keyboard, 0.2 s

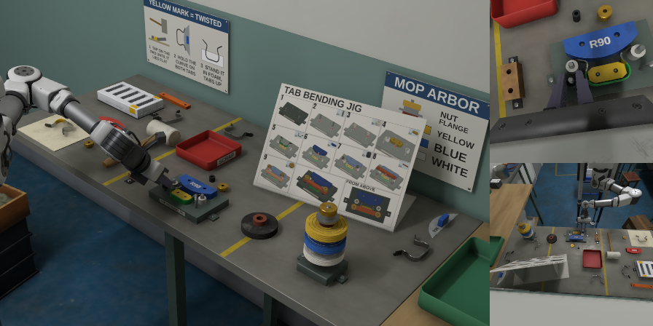R -200 964 1498, 44 77 47, 74 -1 -68, 17. Base. Camera 1816, 1 52 86, 100 -2 0

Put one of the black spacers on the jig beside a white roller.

> f4 x17
